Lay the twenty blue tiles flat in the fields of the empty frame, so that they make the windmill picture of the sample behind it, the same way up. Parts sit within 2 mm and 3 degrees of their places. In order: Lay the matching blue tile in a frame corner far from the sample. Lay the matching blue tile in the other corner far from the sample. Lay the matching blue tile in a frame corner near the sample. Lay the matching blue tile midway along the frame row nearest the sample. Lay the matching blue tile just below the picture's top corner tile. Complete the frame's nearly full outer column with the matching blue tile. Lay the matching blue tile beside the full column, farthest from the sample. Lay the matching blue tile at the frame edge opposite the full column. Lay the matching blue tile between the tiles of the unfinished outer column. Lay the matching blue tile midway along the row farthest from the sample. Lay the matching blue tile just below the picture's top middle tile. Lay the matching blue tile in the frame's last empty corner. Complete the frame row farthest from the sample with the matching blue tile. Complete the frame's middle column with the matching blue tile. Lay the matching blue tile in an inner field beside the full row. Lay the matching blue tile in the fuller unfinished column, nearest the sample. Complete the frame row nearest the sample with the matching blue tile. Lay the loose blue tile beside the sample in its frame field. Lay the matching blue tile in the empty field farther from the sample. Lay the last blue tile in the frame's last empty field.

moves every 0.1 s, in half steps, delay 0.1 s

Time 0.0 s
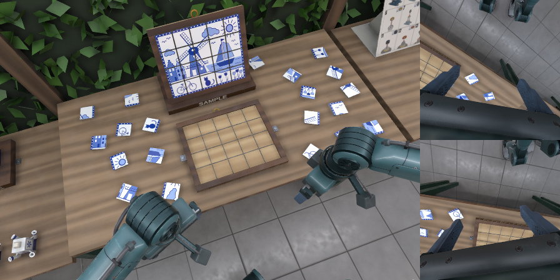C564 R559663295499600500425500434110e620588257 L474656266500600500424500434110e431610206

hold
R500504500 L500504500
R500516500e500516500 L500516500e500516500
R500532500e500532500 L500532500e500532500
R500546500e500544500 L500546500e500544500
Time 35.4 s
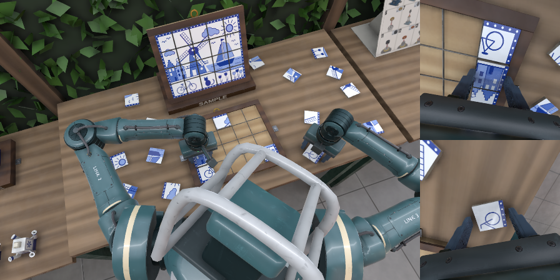C564 R581715338500600501577501436069e636666286 L484712334500600500405500469054e409658329

hold
L500500500
hold
hold
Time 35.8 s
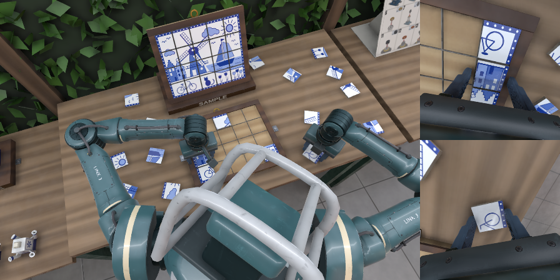C564 R581716338500600501577501436055e636667286 L484713334500600500405499469069e409658329

hold
R500498500500500500492 L500498500
R500484500 L500490500
R498470500 L498480502
R490458498500502500500 L492472508500504500500
R480456496500504500500 L482470516500512500500
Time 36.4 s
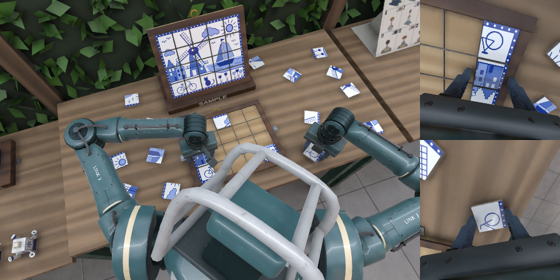C564 R581714338500600502577501436054e636666286 L484711334500600500405500470069e409657329

R452462492500510500500e482486538 L460474536500530500500
R426476489500514500500e477488552 L437484559500544500500
R404488487500518500500 L415492579500558500500e446502459
R394496485498522500500 L405498589500566500500
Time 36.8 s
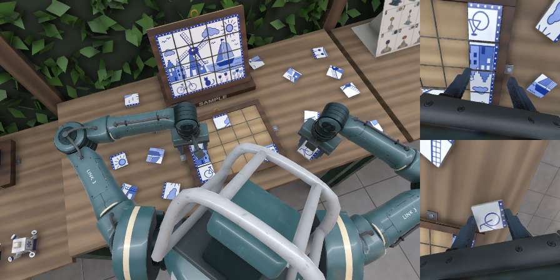C564 R574706336500600502573501432054e633663293 L478706340500600500401500484069e403655325

R388500483500524500500 L403498593502570500500
R386502483500524500500 L401502591502570500500
R386500483500524502500 L401500593502570502500
R386498483500524502500 L401500593502570502500
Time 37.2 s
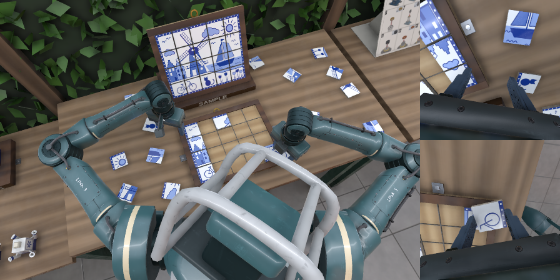C564 R549705332501600501560501420054e620663311 L456705360501600500407501536069e394657317

R386500483500524502500 L403502593500570502500
R386502481500524500500 L401504593500572500500e510496510
R388508481500524500500 L403510593502570500500
R392510483500522502500 L407514589504568500500
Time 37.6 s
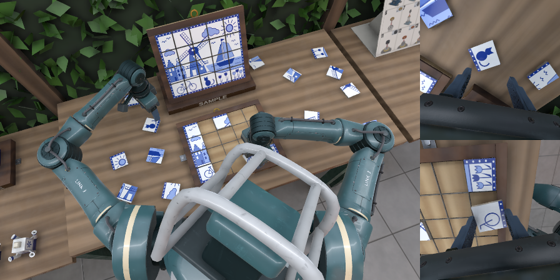C564 R528705329500600501548500412054e599663326 L437705377501600499431501572069e394658317

R404514485500520502500 L419518579502560502500
R422514487500516502500 L435518565502550502500
R450512492502510502500 L458516544502534502500
R474508496500506500500 L478512524502518502500
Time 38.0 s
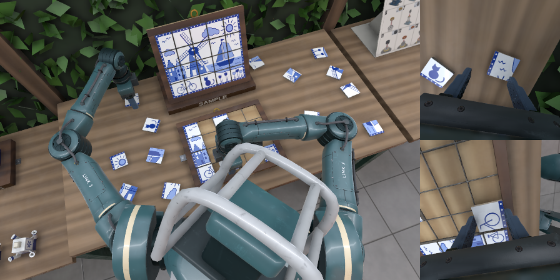C564 R505708325500600501532500405054e579663333 L417709396501600499473501596069e400659323

R490504498 L494506512502508502500
hold
hold
hold
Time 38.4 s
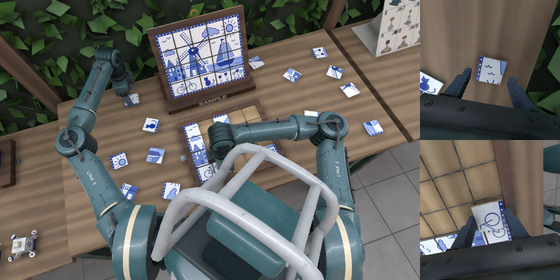C564 R502709325500600501530500404054e575664334 L414710399501600500482500598069e403659325

R502504498502498502500 L500508502
R502510496502496502500 L498516502498498500500
R502514496500496502500 L498522502
R502514498 L500520502
